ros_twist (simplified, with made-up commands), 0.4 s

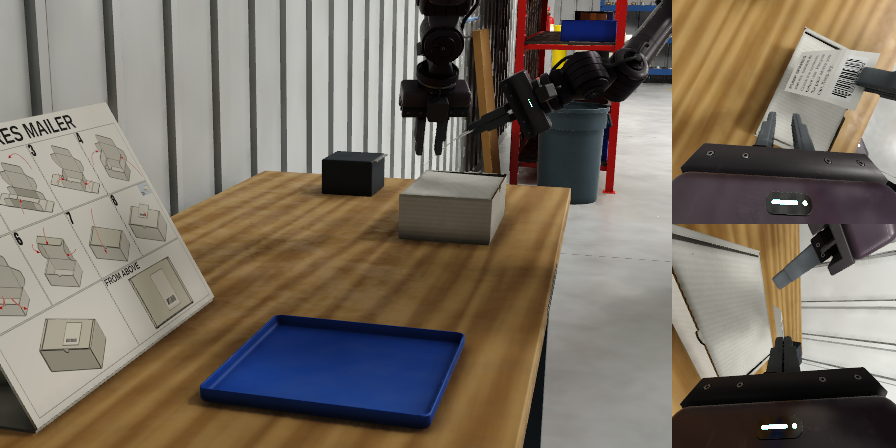R 507 -127 178, 87 18 -47, 46 9 88, 0. L 558 -25 154, 22 -36 -91, -85 -53 0, 22. Base. Camera -24 1467 400, 44 -87 -23, -89 -45 0

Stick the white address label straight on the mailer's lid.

right_twist: {linear: {x: -0.001, y: 0.000, z: -0.071}, angular: {x: 0.00, y: 0.00, z: -0.02}}
right_gripper: {position: 0.000}
left_twist: {linear: {x: 0.000, y: 0.000, z: 0.000}, angular: {x: 0.00, y: 0.00, z: 0.00}}
left_gripper: {position: 0.022}
cmd_vel: {linear: {x: 0.000, y: 0.000}, angular: {z: 0.000}}
